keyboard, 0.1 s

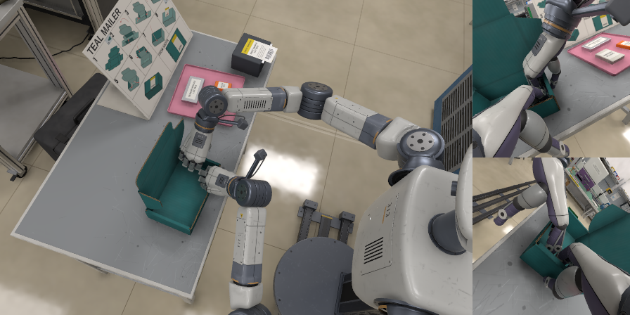R -49 974 462, -12 99 3, -30 0 -95, 3, tips 17 39 123, 20 57 124, 4 57 124, -13 56 121, -27 56 108. L 29 970 411, 11 94 32, 93 2 -36, 92, tips 15 6 124, 21 -100 126, 4 -100 125, -12 -101 122, -28 -99 105. Base. Camera 994, 6 89 44, 100 -7 0

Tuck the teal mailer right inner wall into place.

R> x3 L> f2 w2 x1
